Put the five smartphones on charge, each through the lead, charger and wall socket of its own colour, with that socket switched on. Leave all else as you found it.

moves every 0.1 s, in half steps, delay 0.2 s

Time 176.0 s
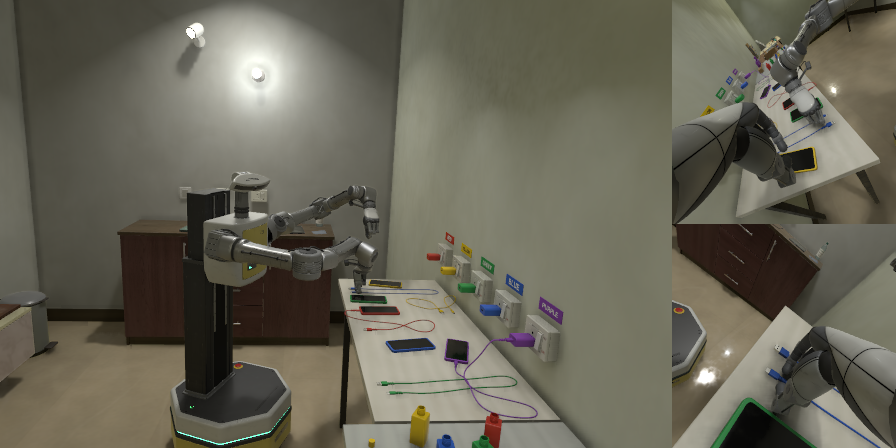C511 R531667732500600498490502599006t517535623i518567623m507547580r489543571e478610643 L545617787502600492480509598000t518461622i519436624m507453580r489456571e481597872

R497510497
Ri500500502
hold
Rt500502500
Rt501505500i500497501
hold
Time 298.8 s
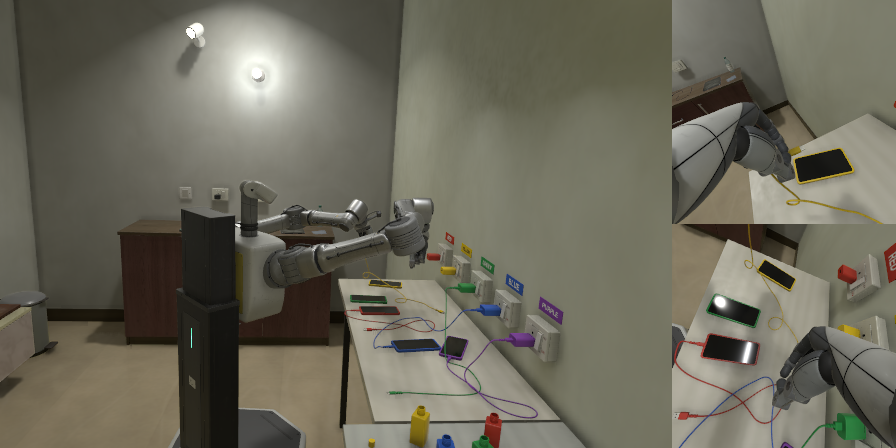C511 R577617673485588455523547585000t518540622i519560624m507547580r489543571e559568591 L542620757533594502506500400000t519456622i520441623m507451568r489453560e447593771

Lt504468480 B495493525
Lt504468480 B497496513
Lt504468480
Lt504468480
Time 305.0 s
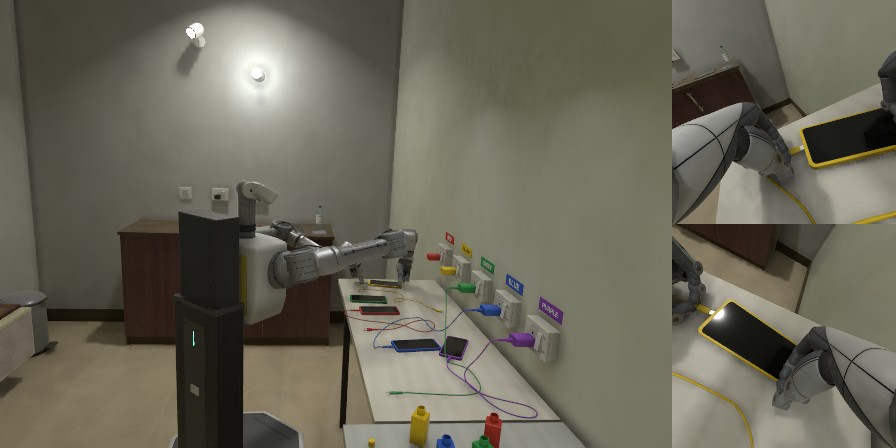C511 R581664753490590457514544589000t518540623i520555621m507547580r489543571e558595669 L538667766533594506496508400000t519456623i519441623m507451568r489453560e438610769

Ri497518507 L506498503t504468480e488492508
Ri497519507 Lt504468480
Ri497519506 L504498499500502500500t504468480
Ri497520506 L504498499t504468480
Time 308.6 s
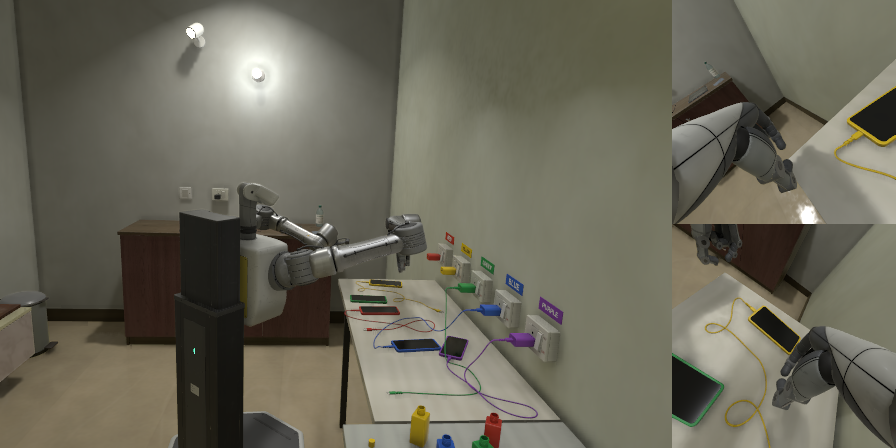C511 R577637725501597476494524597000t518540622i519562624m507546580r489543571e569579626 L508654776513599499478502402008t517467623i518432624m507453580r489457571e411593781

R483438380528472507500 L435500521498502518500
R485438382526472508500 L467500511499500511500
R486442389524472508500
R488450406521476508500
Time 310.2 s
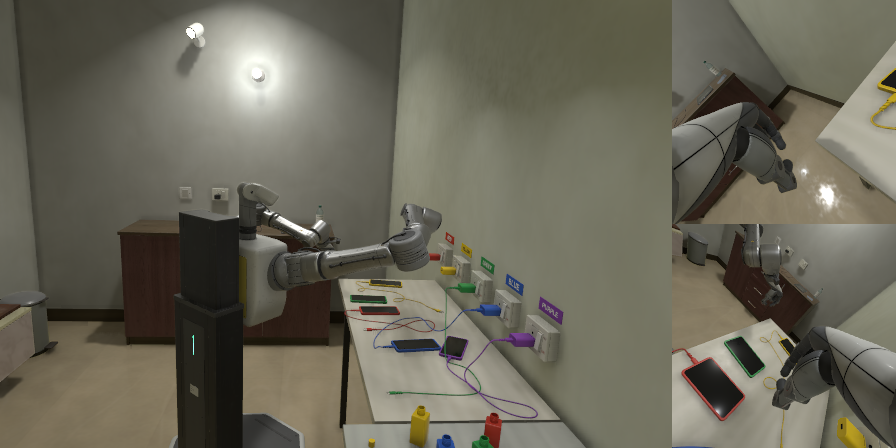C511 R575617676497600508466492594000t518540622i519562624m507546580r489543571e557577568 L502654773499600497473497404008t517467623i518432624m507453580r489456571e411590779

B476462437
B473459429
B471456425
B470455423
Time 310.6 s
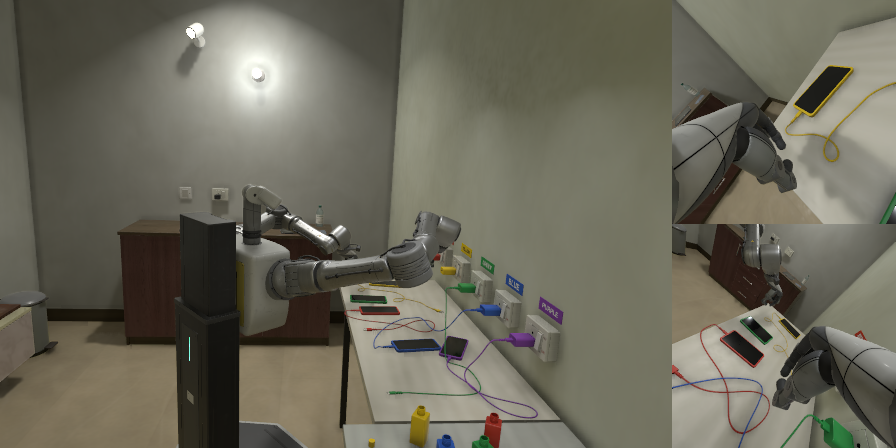C511 R586617629498600509483491598000t518540622i519562624m507546580r489543571e548577526 L531654738498600498456497410008t517467623i518432624m507453580r489456571e442590760

B470455424
B472457426
B474460432
B477465440
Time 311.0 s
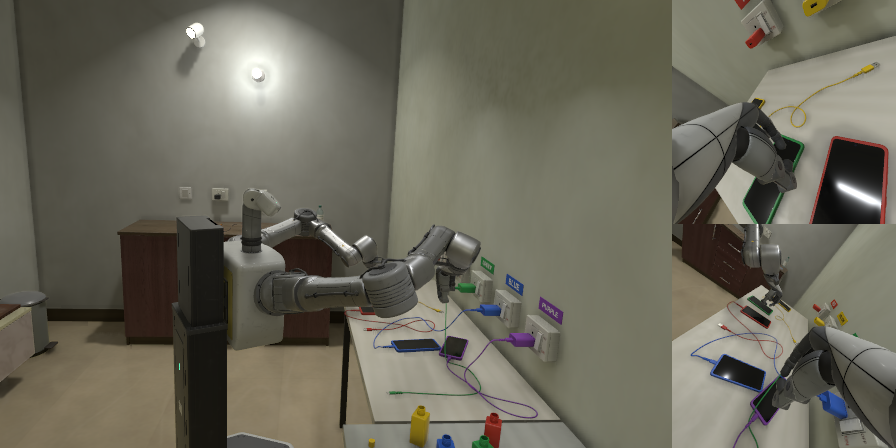C511 R587617569500600509506491599000t518540622i519562624m507546580r489543571e527577478 L557654687498600498437497422008t517467623i518432624m507453580r489456571e476590730

B481470451
B486478462
B492486475
B497493489
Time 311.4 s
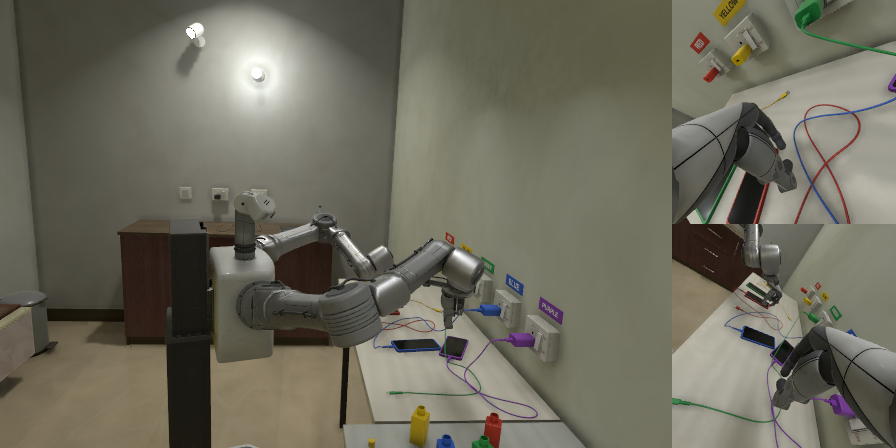C511 R579617530502600509520491597000t518540622i519562624m507546580r489543571e507577448 L568654651498600499426498433008t517467623i518432624m507453580r489456571e494590705

hold
hold
hold
hold
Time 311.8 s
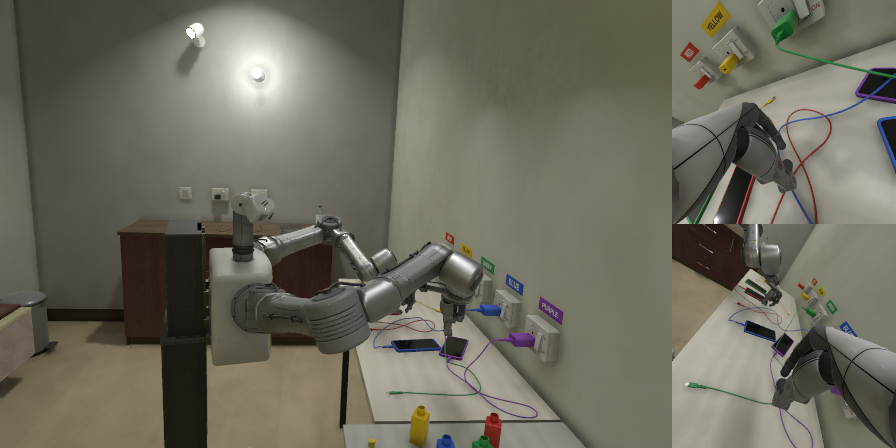C511 R578617526502600509522491597000t518540622i519562624m507546580r489543571e505577445 L569654647498600498425497434008t517467623i518432624m507453580r489456571e496591702

hold
hold
hold
hold
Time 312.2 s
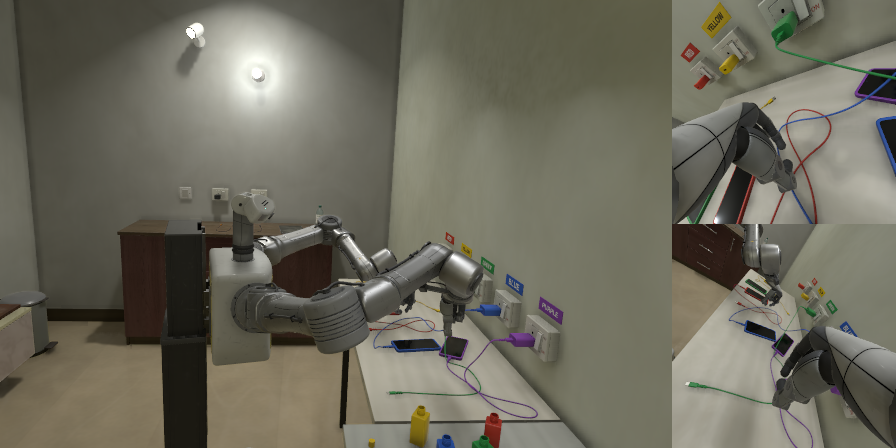C511 R578617525502600509522491597000t518540622i519562624m507546580r489543571e504577445 L569654647498600499425497434008t517467623i518432624m507453580r489456571e496590702

hold
L512498516t500501500i500499500
L528498534
L550500555
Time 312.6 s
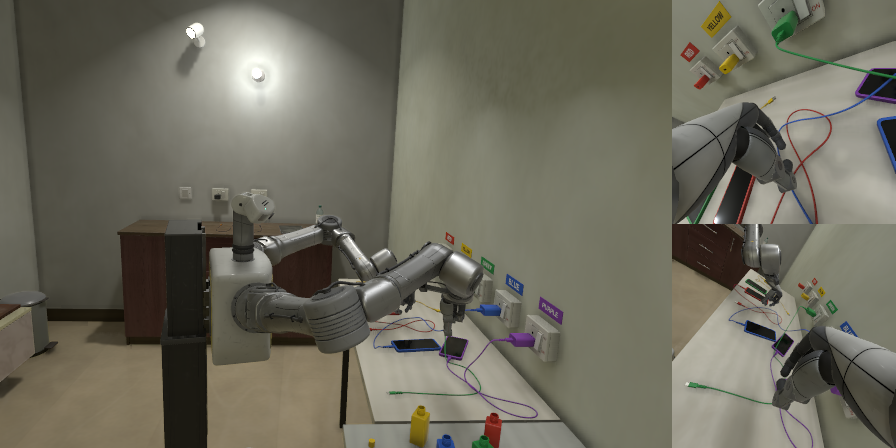C511 R578617525502600509522491597000t518540622i519562624m507546580r489543571e504577445 L570654648498600499425497434008t517467623i518432624m507453580r489456571e496591702

L566500573
L575498583e501510501
L578498586500502497500e504506496
L578498586500502497500
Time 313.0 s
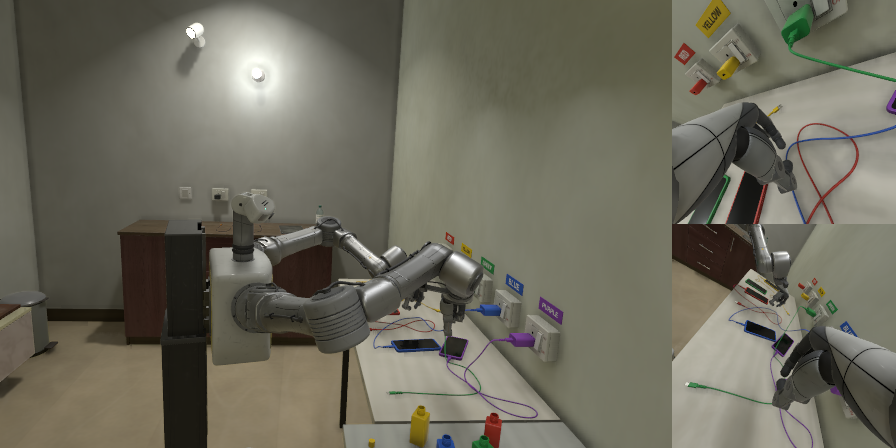C511 R578617525502600509522491597000t518540622i519562624m507546580r489543571e504577445 L583654662497600498425497434009t517468623i518431624m507453580r489456571e496592703

L578500586
L575502583
L567504574
L551506556
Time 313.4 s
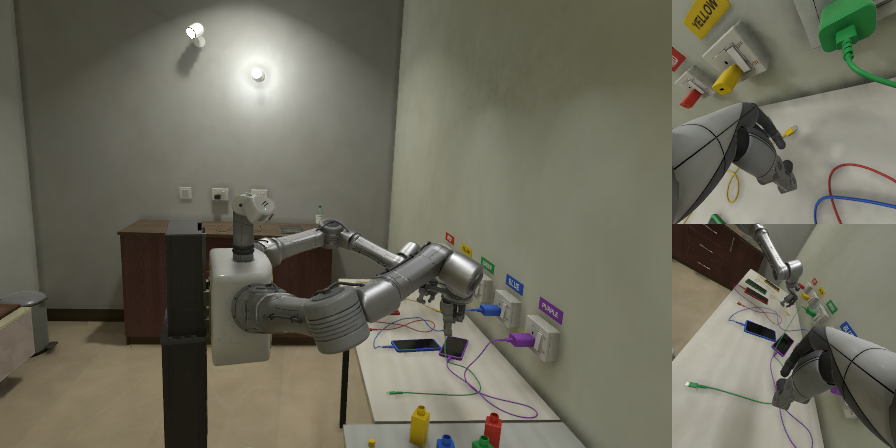C511 R578617525502600509522491597000t518540622i519562624m507546580r489543571e504577445 L600655680497600498424496435009t517468623i518431624m507453580r489456571e499595700

L535508539
L516506521
Le503500494
hold
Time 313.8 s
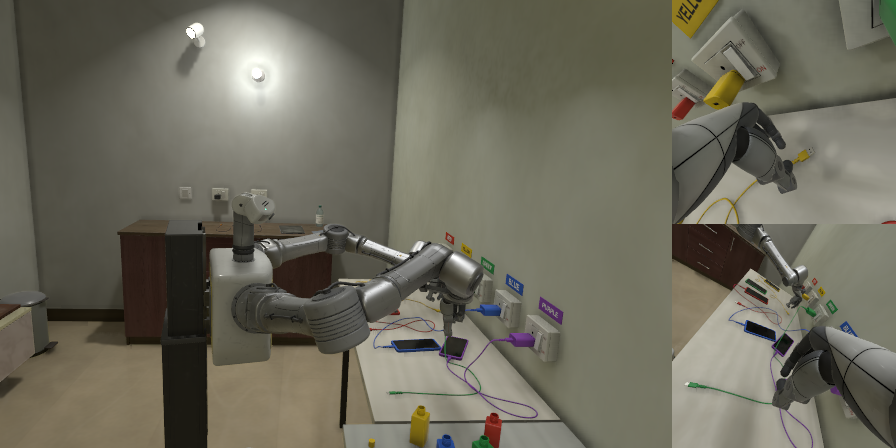C511 R578617525502600509522491597000t518540622i519562624m507546580r489543571e504577445 L609656689497600498424497435009t517468623i518431624m507453580r489456571e502599696

hold
hold
hold
hold
L499500499
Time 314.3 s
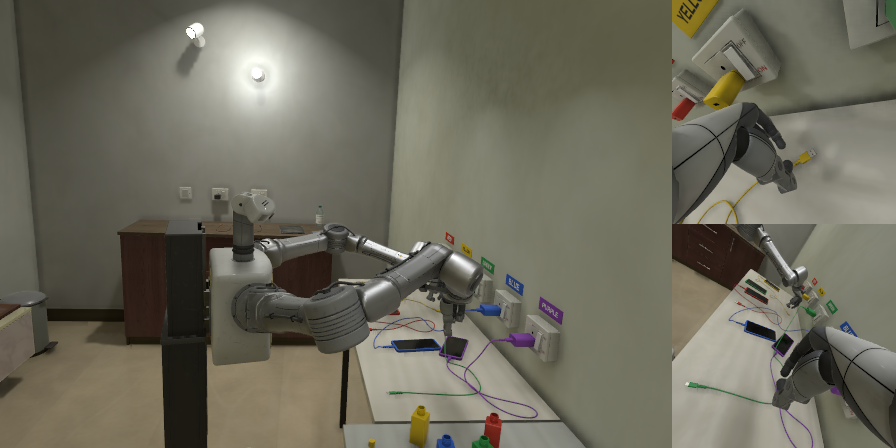C511 R578617525502600509522491597000t518540622i519562624m507546580r489543571e504577445 L609656689498600498424497435009t517468623i518431624m507453580r489456571e502598696

hold
L499498501
hold
hold
L497512500
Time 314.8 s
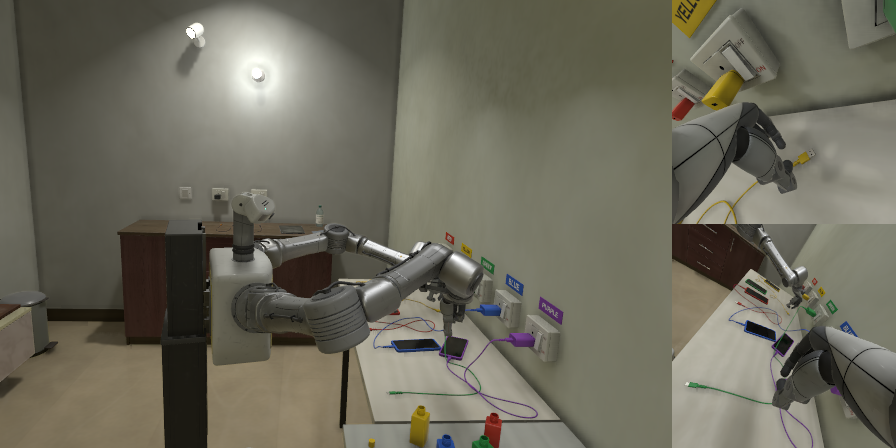C511 R578617525502600509522491597000t518540622i519562624m507546580r489543571e504577445 L609656689498600498424497435009t517468623i518431624m507453580r489456571e503598696

L496528501500502500500
L497538503
L497536503
L497530500
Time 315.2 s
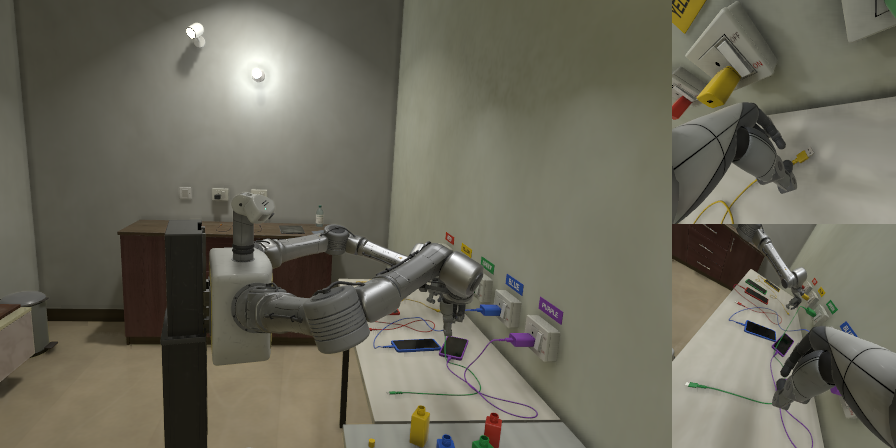C511 R578617525502600509522491597000t518540622i519562624m507546580r489543571e504577445 L609660689498600499424497435009t517468623i518431624m507453580r489456571e503601696

L497522500
L499516501
L497514503
L497510500
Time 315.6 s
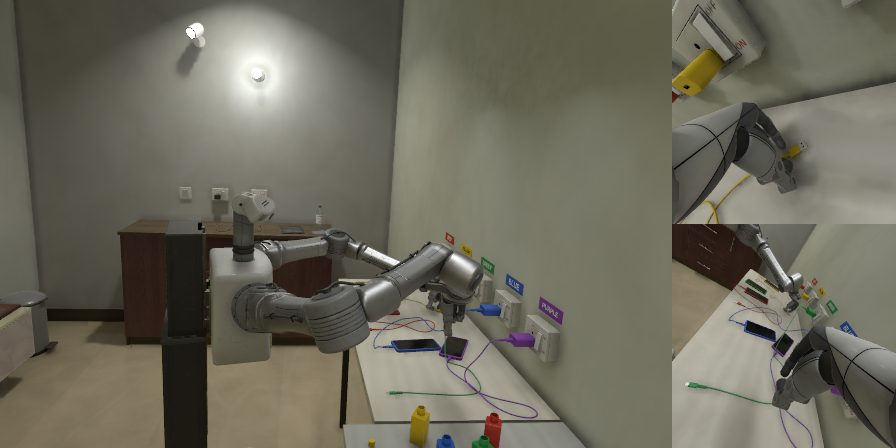C511 R578617525502600509522491597000t518540622i519562624m507546580r489543571e504577445 L609666689498600499424497436009t517468623i518431624m507453580r489456571e503604696

hold
hold
Lt501496500i500502501
L496510501t501495500i500503501
Lt501495500
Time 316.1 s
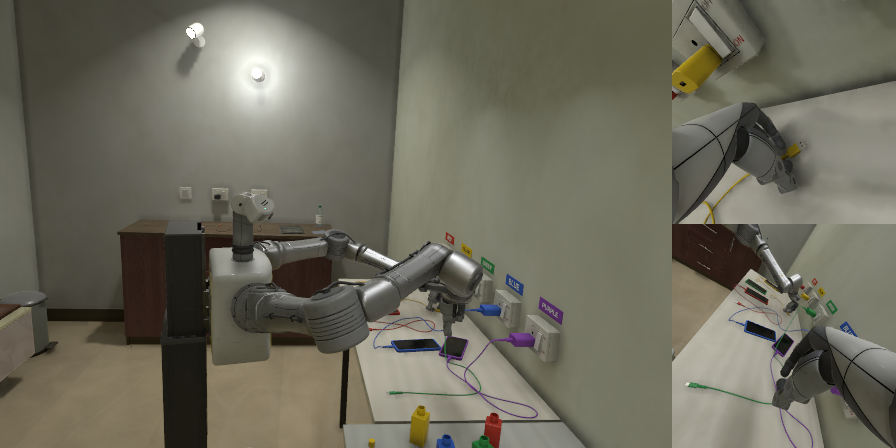C511 R578617525502600509522491597000t518540622i519562624m507546580r489543571e504577445 L609667689498600499424498435009t517468622i518432623m507453580r489456571e503604696

L494510500499500501500t501495500i500503501
Lt501495500i500503501
Lt501495500i500503501
Lt501495500i500503501
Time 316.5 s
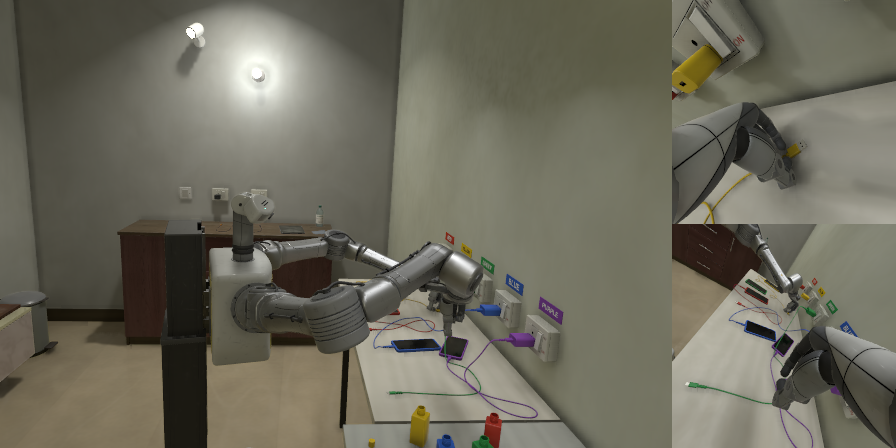C511 R578617525502600509522491597000t518540622i519562624m507546580r489543571e504577445 L609667689499600498424498435001t518461622i519434623m507453580r489456571e503605696

Lt501496500i500503501
Lt500496500i500503501
Li500503501
Lt500496498i500503499
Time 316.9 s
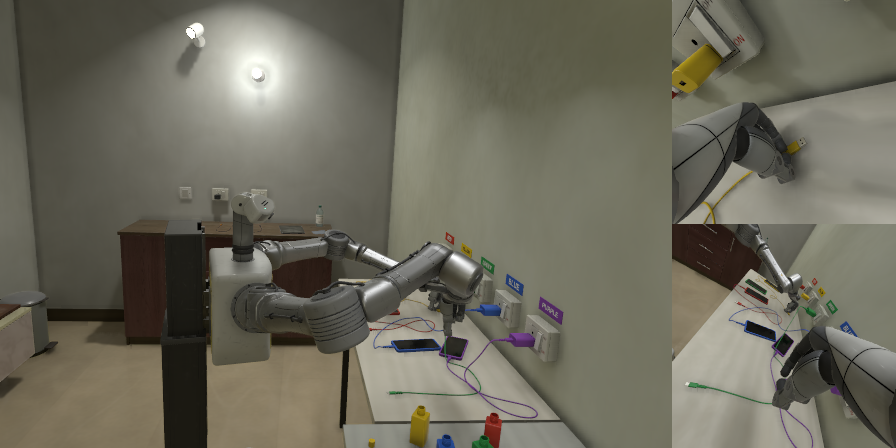C511 R578617525502600509522491597000t518540622i519562624m507546580r489543571e504577445 L609667689499600498424498435000t519456622i519438623m507453580r489456571e503605696

Lt500496498m500500499r500500499
Lt500495498i500504499m500500498r500500498
L497510500t500496499
hold
hold
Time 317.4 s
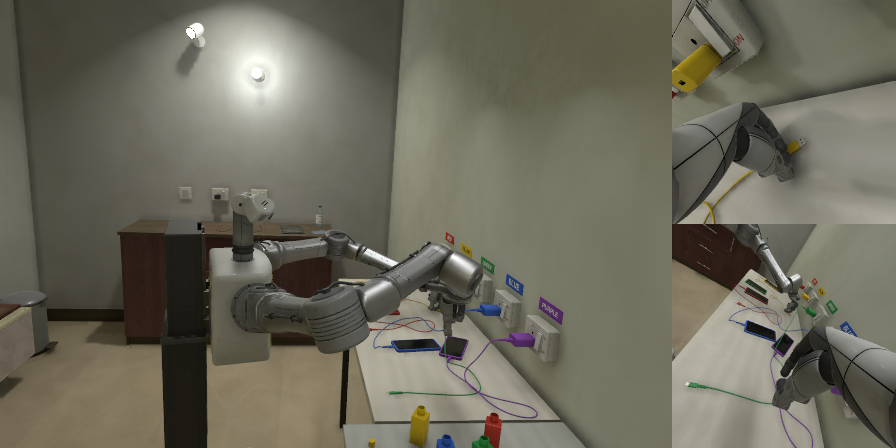C511 R578617525502600509522491597000t518540622i519562624m507546580r489543571e504577445 L609667689499600498424498435000t519455622i519439622m507453578r489456569e503605696

hold
L496508501
L496506501
L497504500
L497502500
hold
L494498500
L494496500
L497492500
L499486501
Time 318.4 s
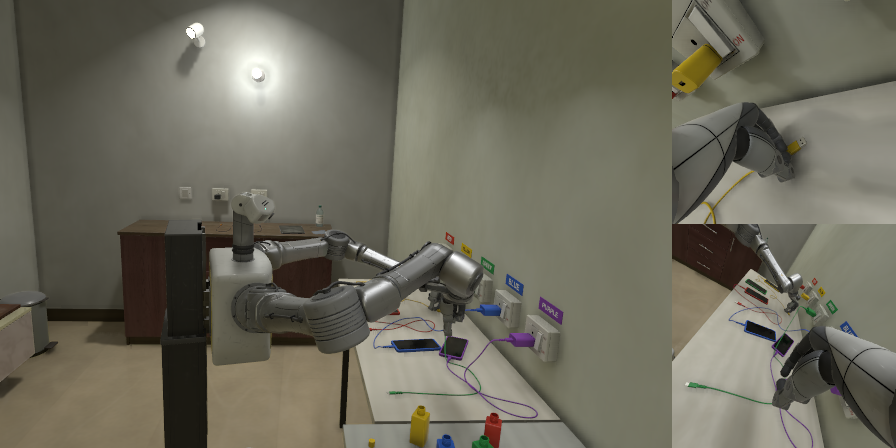C511 R578617525502600509522491597000t518540622i519562624m507546580r489543571e504577445 L609667689498600498424497436000t519455622i519439623m507453578r489456569e503604696

L496480501t501494498i501504498m500499499r500500499
L496476501i501505498m500499498e502482496
L499474501t500493497i501506497r500499498e505484493
L499470501t501492497i501507497
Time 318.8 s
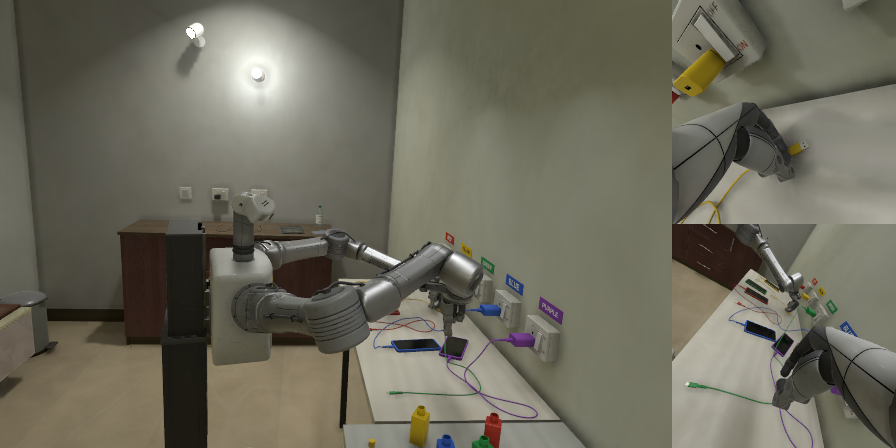C511 R578617525502600509522491597000t518540622i519562624m507546580r489543571e504577445 L609664689498600498424497435000t519455622i519438623m507453577r489456569e503602696

L497478500t500491496i501508496
L497488500t501491496m500500499
Lt501490496i502509496
Lt501489495i502510495r500500499
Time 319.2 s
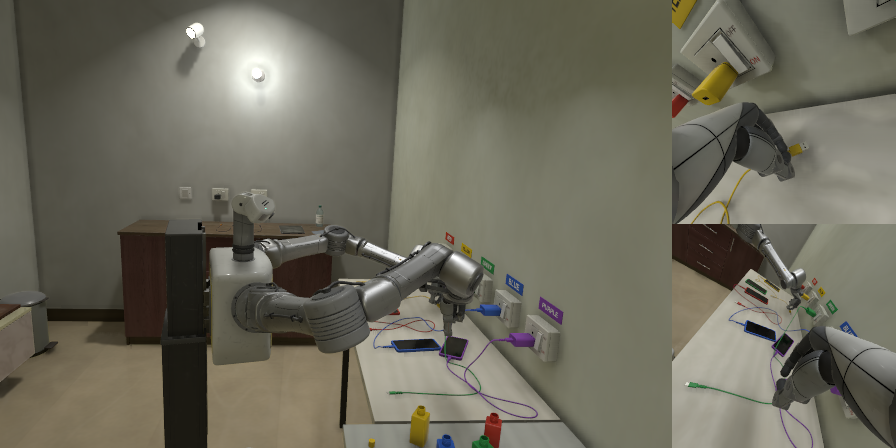C511 R578617525502600509522491597000t518540622i519562624m507546580r489543571e504577445 L609659689498600498424497435000t519454622i519439623m507452576r489456567e502600696

Lt501488495i502511495
Lt501488494i502512494m500500499
Lt501487494i502513494
L496486501499496499500t501486493i502513493
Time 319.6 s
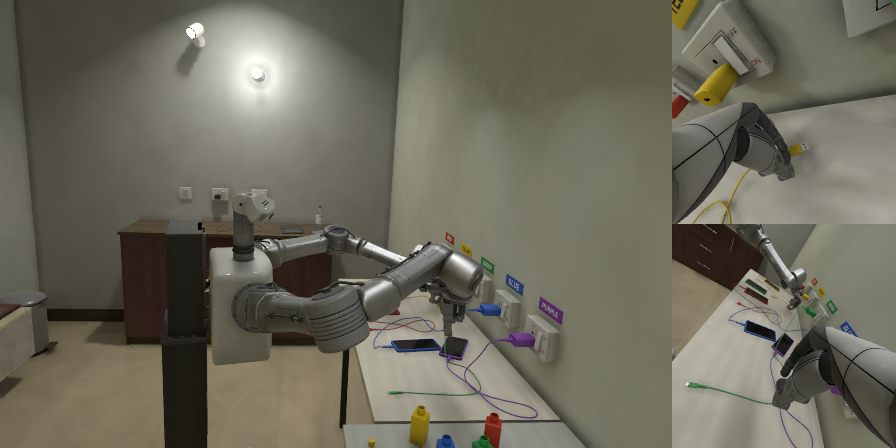C511 R578617525502600509522491597000t518540622i519562624m507546580r489543571e504577445 L609659689498600498424497435000t519454623i519439623m507452575r489455566e502600696

L491468502494488497500t502485493i503514493m500500499r500500499
L480450505488472492500t502484492i503514492
L467442505479452486500t502484492i503515491
L458438511476440479500t502483492i502516491m500500499e470476530
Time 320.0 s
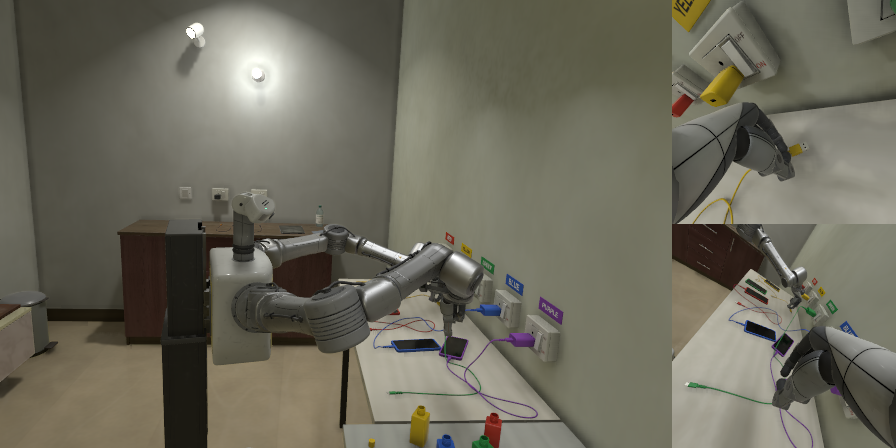C511 R578617525502600509522491597000t518540622i519562624m507546580r489543571e504577445 L608655689500600495428497431000t519454623i520439623m507452574r489455566e501597698

L455438516474434475500t502483491i503517490r500500499e469476531
L460442528477432472500t502482490e469480528
L468448542482432471500t502481490i504518489
L483458550486434470500t502480490m500500499
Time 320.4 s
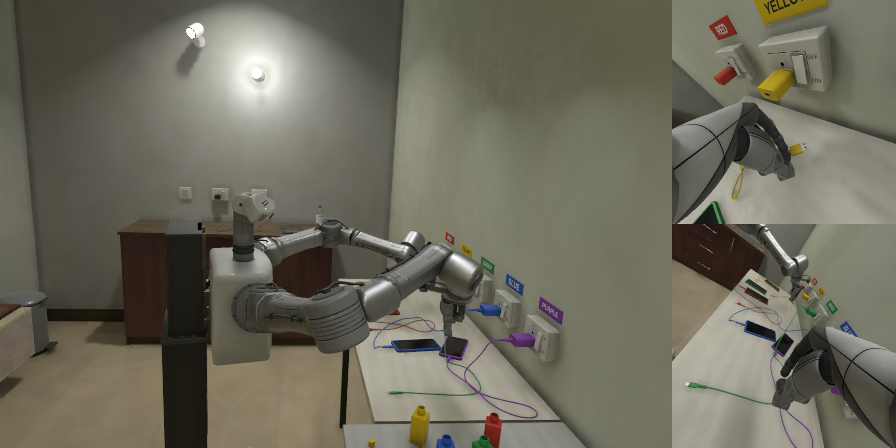C511 R578617525502600509522491597000t518540622i519562624m507546580r489543571e504577445 L601642691522596483463492407000t519454623i519439623m507452573r489456565e493592705

L497470551489438470500t502480489i504519488
L512480540493448474500t502479489i504520488r500499499
L519486521498462480500t502478488i504520487
L515492508501476489500t502478487i504521486
